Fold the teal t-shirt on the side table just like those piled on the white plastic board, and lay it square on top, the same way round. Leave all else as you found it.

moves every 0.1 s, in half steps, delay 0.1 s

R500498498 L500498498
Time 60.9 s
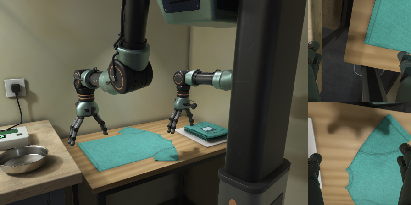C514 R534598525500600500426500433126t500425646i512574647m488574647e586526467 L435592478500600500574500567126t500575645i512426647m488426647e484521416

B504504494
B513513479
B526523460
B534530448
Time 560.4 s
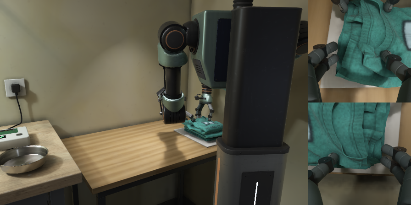C514 R577611602491597477448515584072t500455646i512544646m488544647e607543540 L552611590563573524552483416072t500545645i512456647m488456646e521572496

R498498502502500500500t500512500i500488500m500488500 L498500504t500488500i500512500m500512500
R498498504i500488500 L495500506t500488500i500512500m500512500
R496498504502500502500t500507500i500493500m500493500 L495500507t500488500i500511500m500511500
R497498506502500502500t500512498i500491499m500491499 L495498507502500500500t500489498i500508499m500508499
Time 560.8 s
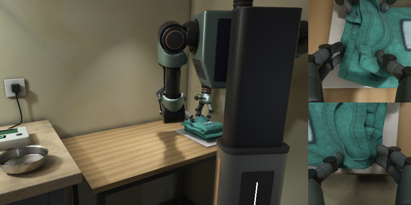C514 R576611603491597478448515584052t500465646i512534646m488534647e607543541 L552612591564573524552483416052t500535646i512467647m488466647e521571497

R498500504t500523493i500482496m500482496 L495500506t500478494i500517496m500517496
R498498504502500500500t500528490i500477494m500477494 L495500506500500500500t500473490i500522494m500522494
R496496504t500519494i500483496m500483496 L495498506498500500500t500482494i500515496m500515496
R496496504t500505500i500493500m500493500 L495498506496500498500t500495500i500506500m500507500
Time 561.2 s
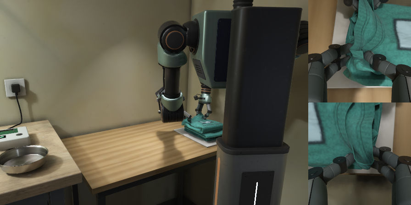C514 R575611605491597479448513585007t500490638i512514642m488514642e607540543 L550612593564573524552483416005t500509638i512487642m488485643e519571499

R496496504500500500500t500498504i500499502m500499502 L497498506496500498500t500505505i500498503m500501502
R498498504498500500500t500497504i500501502m500501502 L497498506496500498500t500507505i500497503m500498503
R498498504t500497502 L497498506496500498500
R500498502t500498502i500501501 L498500504t500503502i500499501
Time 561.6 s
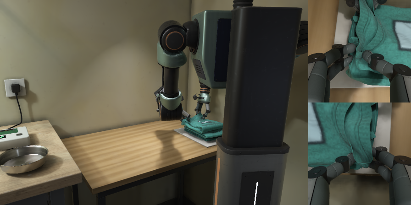C514 R574611606491597478448514584011t500487643i512514645m488515645e607535546 L550612594565573522551479417012t500514643i512485645m488485645e518570502

Rt500498501i500501501m500501501
Rt500498501i500501501 L500498498t500501501
Rt500498501m500501501 Lt500501501i500499501
Ri500501501 Lt500502501m500499501
hold
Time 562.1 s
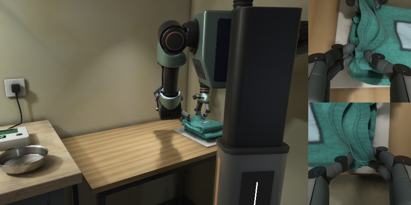C514 R574611606491597478448514584015t500484644i512516646m488516646e607534547 L549612595565573522551479417015t500516645i512484646m488484646e517570502

hold
hold
Rt500499501
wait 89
R502496498t500499500i500501500m500501500 L500498500502500502500t500502500i500499500m500499500
R502496502502500500500t500493501i500507501m500507501 L500498502504500502500t500508501i500493501m500493501
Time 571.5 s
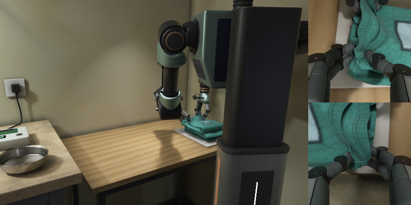C514 R574611607491597478448514584017t500483645i512517647m488516646e607534547 L549612595565573522551479417017t500517645i512484646m488483646e517570502

R500494502t500485500i500514500m500515500 L500496502504500502500t500515500i500486500m500486500
R498494502502500502500t500484500i500516500m500516500 L498496504504500502500t500516500i500484500m500484500
R498490502504500502500t500487500 L498492504506500503500t500513500
R500490502t500494500 L498490504509500505500t500506500
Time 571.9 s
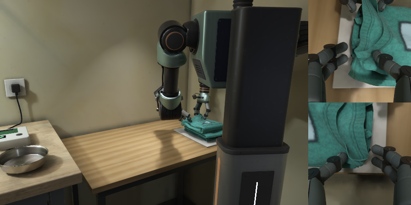C514 R574610608490597480448512585048t500467646i512532647m488532647e607533547 L549611596564573524552483416048t500534645i512469647m488468647e517570502

R498488500504500502500 L498488502509500505500t500502500
R498486500504500502500 L498486502509500505500
R498488498504500502500 L498484504507500505500
R500484500504500502500 L500484502507500505500
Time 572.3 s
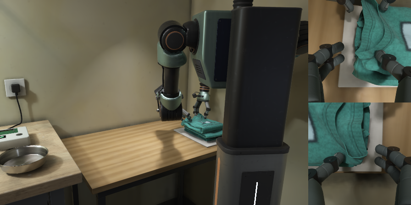C514 R573608609489598482448510585052t500465646i512534647m488534646e606536545 L548609597561574529552490415053t500536645i512466647m488466647e518570501

R500484500504500502500 L500484502507500505500
R500480500 L500482500
R500480500502500500500 L500480500
R502478498 L500476498502500500500
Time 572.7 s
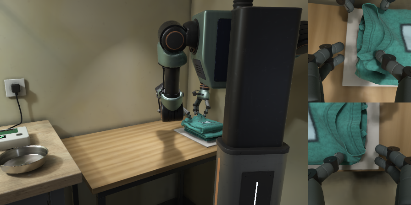C514 R573605610487598484448507585052t500465646i512534647m488534646e606538544 L548606598559574531552494415053t500536645i512466647m488466647e519570500

R502472496498500500500 L502466496
R505464494496500500500 L505456494
R505460494496500500500 L505454493498500500500
R507462495496500498500 L503458490496500498500
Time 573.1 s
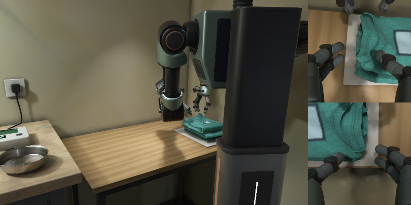C514 R573599609488598482448509585052t500465646i512534647m488534646e606538544 L548599597559574532552495415053t500536645i512466647m488466647e520570500

R505464494496500498500 L503462488496500498500
R505468494496500500500 L503468488496500498500
R504470496496500500500 L505472489496500498500
R506474497 L505478491494500497500
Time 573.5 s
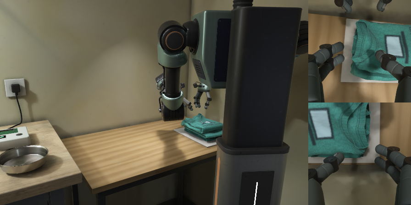C514 R574592609489597479448512585052t500465646i512534647m488534646e606536545 L549592595560574530552491415053t500536645i512466647m488466647e520570501

R504478496496500500500 L505480491
R503484494 L505484493498500498500
R502486496 L503490492498500498500
R500490496 L502494496
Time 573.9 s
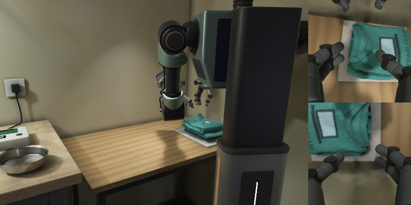C514 R574589608489597478448514584052t500465646i512534647m488534646e606535545 L550589593562574528552488416053t500536645i512466647m488466647e521570501

L500496498
hold
hold
B496498500
B486493500
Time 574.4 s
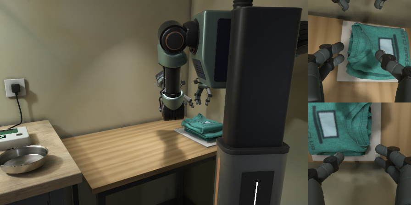C514 R574588608489597478448514584052t500465646i512534647m488534646e606535546 L550588593562574528552488416053t500536645i512466647m488466647e521570502

B473488499
B469486499
B475489499
hold
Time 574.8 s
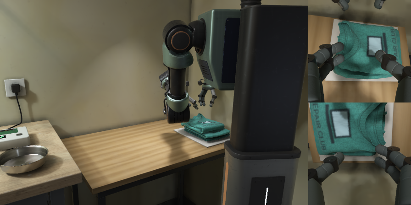C514 R581587597489597478448513585052t500465646i512534647m488534646e612536535 L557587581562574528552489415053t500536645i512466647m488466647e527570491

R497506508498500498500
hold
hold
hold
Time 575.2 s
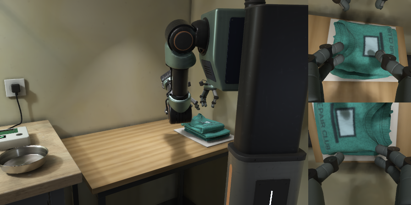C514 R580589599490597477449515584052t500465646i512534647m488534646e612534535 L555589584562574527552487416053t500536645i512466647m488466647e527570491

L506490485
hold
hold
hold
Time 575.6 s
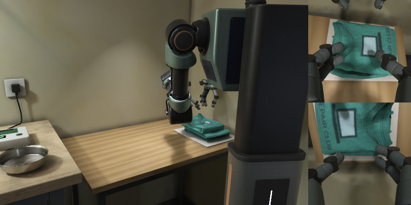C514 R581588597489597478448514585052t500465646i512534647m488534646e612535535 L556588582562574528552488415053t500536645i512466647m488466647e527570491

hold
R500498498t500498500i500502500m500502500 L500498498t500502500i500497500m500497500
R501498494t500489500i500511500m500511500 L500498496t500511500i500489500m500489500
R499500494t500481500i500519500m500519500 L500502496t500519500i500481500m500481500
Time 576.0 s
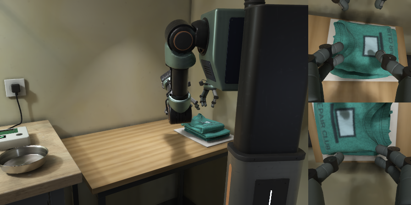C514 R581588598490597477448514585058t500462646i512537647m488537647e612535535 L556589583562574527552488415059t500539645i512463647m488462647e527570491

R498502498502500502500t500475500i500525500m500525500 L500504500t500522500i500475500m500476500
R498504500t500474499i500527499m500522500 L500504502502500500500t500526500i500473500m500478500
R500504498t500480499i500517500m500518500 L500502502t500519501i500483500m500482500
R500504498i500513499m500513499 L500504500502500502500i500488499m500486499
